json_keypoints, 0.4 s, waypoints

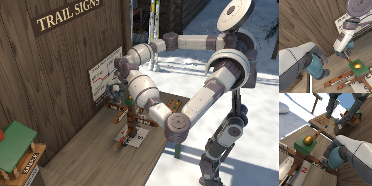R 696 303 306, 0 1 -100, 0 100 1, 0, tips 21 46 152, 29 67 154, 6 66 155. L 629 419 428, 1 0 -100, -100 -1 -1, 26, tips 21 -35 153, 30 -81 155, 5 -81 155. Base. Camera -111 1559 1347, 38 -74 -56, -90 -43 -3
{"right": {"points": [695.8, 301.8, 425.9, 696.3, 293.0, 305.8, 696.3, 313.0, 306.0], "thumb": [21.3, 46.2, 152.5], "index": [29.3, 66.8, 154.4], "middle": [6.0, 66.1, 154.5]}, "left": {"points": [628.6, 418.7, 547.6, 606.5, 418.9, 427.4, 652.2, 419.2, 427.7], "thumb": [21.1, -34.9, 153.0], "index": [30.0, -80.9, 155.0], "middle": [5.4, -81.2, 154.7]}, "base": [0.0, 0.0, 0.000]}

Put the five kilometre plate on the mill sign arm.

{"right": {"points": [698.0, 299.3, 419.6, 697.5, 292.3, 299.4, 696.3, 312.8, 299.9], "thumb": [23.5, 71.2, 142.5], "index": [28.9, 49.9, 147.2], "middle": [6.6, 56.2, 149.7]}, "left": {"points": [628.8, 418.1, 547.9, 606.7, 418.7, 427.7, 653.2, 419.0, 428.1], "thumb": [21.1, -34.7, 153.0], "middle": [5.5, -81.9, 154.7]}, "base": [-0.2, -0.2, -0.001]}
